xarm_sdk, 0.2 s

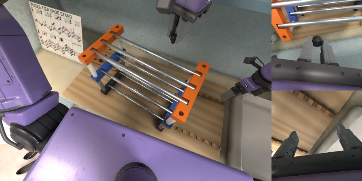R 461 -341 174, 0 -1 -100, 59 -80 0, 94. L 421 8 422, 15 -8 -99, 50 87 1, 23. Base. Head 20 64. Camera 109 21 633, 41 15 -90, 34 -94 0
right.set_servo_cartesian([460.8, -340.8, 174.3, 179.7, 0.2, 36.4])
right.set_gripper_position(850)
left.set_servo_cartesian([420.7, 7.7, 421.8, 179.5, 9.5, 150.0])
left.set_gripper_position(205)
base.move(0.0, 0.0, 0.0)
head.move(20.0, 63.9)

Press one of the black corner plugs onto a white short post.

right.set_servo_cartesian([460.8, -340.9, 174.2, 179.8, 0.1, 36.4])
left.set_servo_cartesian([421.1, -62.8, 401.9, 179.8, 9.8, 147.6])
left.set_gripper_position(0)
